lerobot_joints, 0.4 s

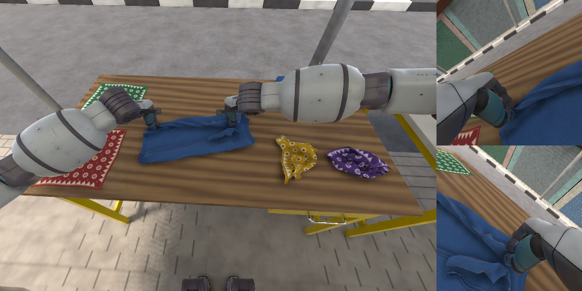R joints 108 40 -106 112 39 -61 79, 702 -58 841, -1 0 -100, 98 18 -1, 0, tips 23 53 150, 30 73 154, 6 67 153. L joints 57 54 -44 116 28 -77 59, 691 286 836, 0 1 -100, -98 -18 -1, 0, tips 22 -52 151, 30 -70 154, 5 -66 153. Torso joints 459. Base. Head 0 56. Camera 198 0 1405, 56 0 -83, 0 -100 0
{"right_j1.pos": 107.8, "right_j2.pos": 40.3, "right_j3.pos": -106.3, "right_j4.pos": 112.0, "right_j5.pos": 38.6, "right_j6.pos": -60.9, "right_j7.pos": 79.3, "right_grip.pos": 0, "right_thumb_x.pos": 23.2, "right_thumb_y.pos": 53.2, "right_thumb_z.pos": 150.3, "right_index_x.pos": 29.9, "right_index_y.pos": 73.2, "right_index_z.pos": 153.7, "right_middle_x.pos": 5.7, "right_middle_y.pos": 67.3, "right_middle_z.pos": 152.6, "left_j1.pos": 57.0, "left_j2.pos": 53.9, "left_j3.pos": -44.3, "left_j4.pos": 115.8, "left_j5.pos": 28.4, "left_j6.pos": -77.1, "left_j7.pos": 58.5, "left_grip.pos": 0, "left_thumb_x.pos": 22.1, "left_thumb_y.pos": -51.5, "left_thumb_z.pos": 151.5, "left_index_x.pos": 29.7, "left_index_y.pos": -69.7, "left_index_z.pos": 154.5, "left_middle_x.pos": 5.3, "left_middle_y.pos": -66.1, "left_middle_z.pos": 152.8, "t1.pos": 459.4, "forward.pos": 0.0, "left.pos": 0.0, "turn_left.pos": 0.0, "pan.pos": -0.1, "tilt.pos": 56.0}

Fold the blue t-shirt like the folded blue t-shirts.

{"right_j1.pos": 107.7, "right_j2.pos": 40.6, "right_j3.pos": -106.3, "right_j4.pos": 112.8, "right_j5.pos": 38.2, "right_j6.pos": -61.3, "right_j7.pos": 79.6, "right_grip.pos": 0, "right_thumb_x.pos": 24.2, "right_thumb_y.pos": 70.1, "right_thumb_z.pos": 143.2, "right_index_x.pos": 29.3, "right_index_y.pos": 57.1, "right_index_z.pos": 147.6, "right_middle_x.pos": 6.1, "right_middle_y.pos": 63.1, "right_middle_z.pos": 150.6, "left_j1.pos": 56.2, "left_j2.pos": 54.4, "left_j3.pos": -44.1, "left_j4.pos": 117.3, "left_j5.pos": 28.1, "left_j6.pos": -77.5, "left_j7.pos": 59.3, "left_grip.pos": 0, "left_thumb_x.pos": 24.8, "left_thumb_y.pos": -72.3, "left_thumb_z.pos": 142.8, "left_index_x.pos": 29.0, "left_index_y.pos": -53.1, "left_index_z.pos": 147.3, "left_middle_x.pos": 6.0, "left_middle_y.pos": -60.7, "left_middle_z.pos": 150.1, "t1.pos": 459.4, "forward.pos": 0.1, "left.pos": 0.0, "turn_left.pos": 0.0, "pan.pos": -0.1, "tilt.pos": 56.0}
